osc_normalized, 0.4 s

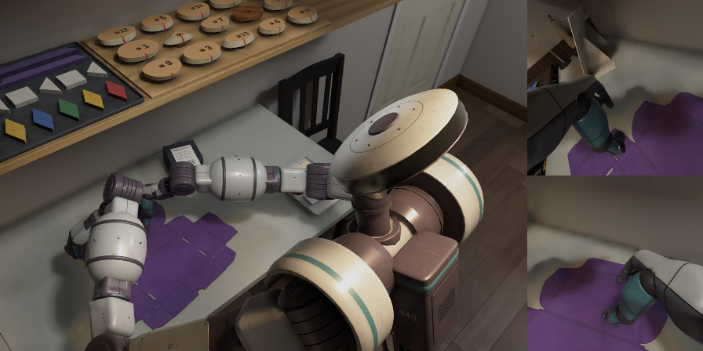R 815 105 823, -3 45 -89, 100 7 0, 47, tips 23 13 153, 21 106 155, 8 54 93. L 748 284 891, 0 -5 -100, -30 -95 5, 38, tips 22 -17 145, 23 -97 144, 8 -54 93. Base. Camera -151 662 2087, 45 -56 -69, -73 -67 7

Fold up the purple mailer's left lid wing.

[-0.002, -0.001, -0.006, 0.000, 0.000, 0.000, 0.07, -0.009, -0.024, 0.004, 0.000, 0.000, 0.000, 0.000, 0.000, 0.000, 0.350, 0.043, -0.162, -0.059, 0.029, 0.513, 0.59, 0.007, -0.070, -0.033, 0.004, 0.055, -0.029, 0.000, 0.000, -0.017, 0.000, 0.000, 0.000]
